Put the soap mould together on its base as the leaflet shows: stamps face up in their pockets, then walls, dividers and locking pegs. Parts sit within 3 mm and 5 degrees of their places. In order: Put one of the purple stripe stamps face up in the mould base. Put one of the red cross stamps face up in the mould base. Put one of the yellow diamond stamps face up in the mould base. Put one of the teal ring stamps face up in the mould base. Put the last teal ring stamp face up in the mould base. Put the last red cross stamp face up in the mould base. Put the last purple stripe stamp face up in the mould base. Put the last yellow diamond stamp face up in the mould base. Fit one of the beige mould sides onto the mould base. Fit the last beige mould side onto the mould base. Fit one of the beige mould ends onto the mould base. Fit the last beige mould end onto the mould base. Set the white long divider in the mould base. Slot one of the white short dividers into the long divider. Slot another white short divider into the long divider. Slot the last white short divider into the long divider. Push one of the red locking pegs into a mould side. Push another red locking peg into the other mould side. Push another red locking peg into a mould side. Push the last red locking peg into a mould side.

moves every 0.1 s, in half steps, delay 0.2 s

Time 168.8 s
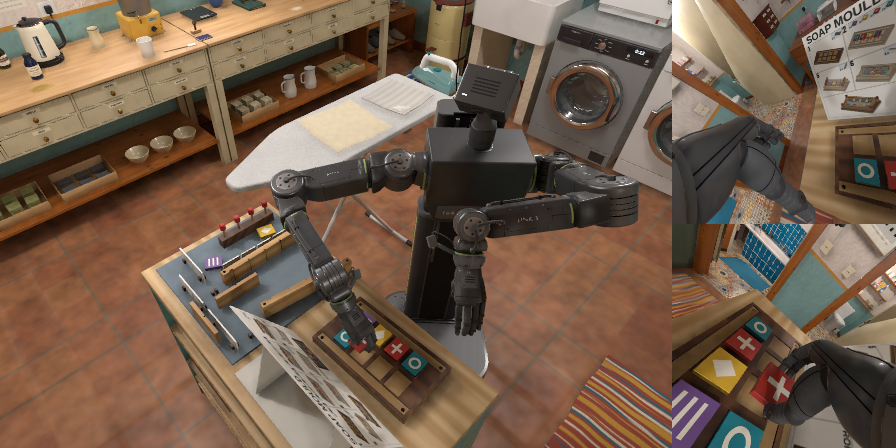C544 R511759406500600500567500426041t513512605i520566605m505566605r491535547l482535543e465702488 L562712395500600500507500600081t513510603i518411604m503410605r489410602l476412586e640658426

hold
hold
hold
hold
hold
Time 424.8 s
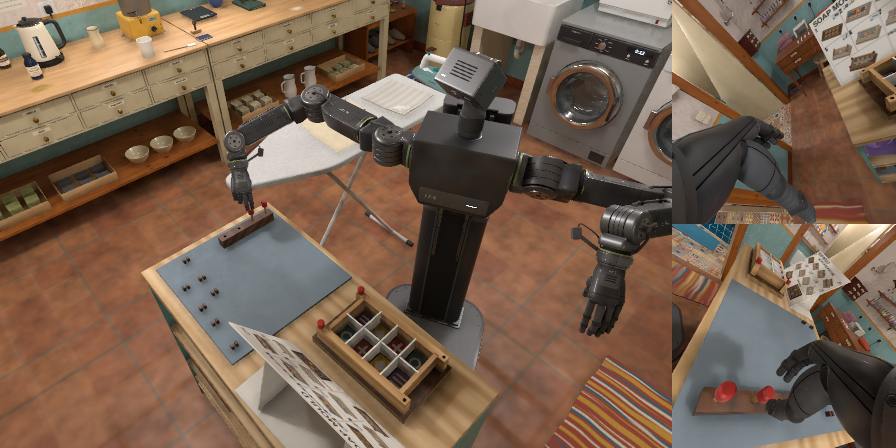C544 R424746530500600500520500402031t512518604i520561606m505561605r492534556l482533550e482685579 L629705390500600500538500592081t513510603i518411604m503410605r489410602l476412586e700686448

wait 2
R502518500
R502536500
R502544500
R502538500502500502500
R502524500
R502512500
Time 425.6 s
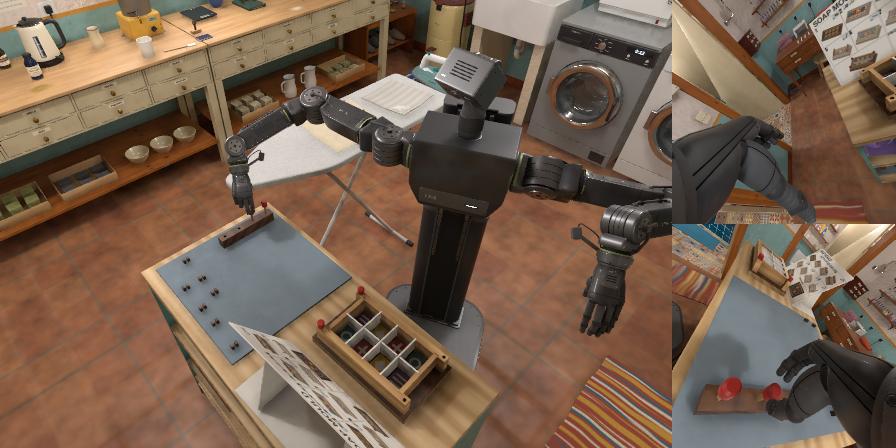C544 R424752529500600500520500402031t512518604i520561606m505561605r492534556l482533550e481686578 L629705390500600500538500592081t513510603i518411604m503410605r489410602l476412586e700686448

hold
Rt500503500i500497500m500498500
Rt500508500i500494500m500492500
Rm500490500
Rt500504500i500494500m500495500
